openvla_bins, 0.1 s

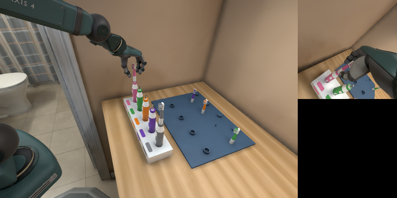R -63 -113 626, 4 73 69, 76 -47 45, 30, tips 15 25 124, 21 70 125, 4 70 125. Base. Camera 485, 2 -79 -61

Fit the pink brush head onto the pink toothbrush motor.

128 129 129 120 122 119 66 128 128 128 128 127 128 128 127 128 128 128 128
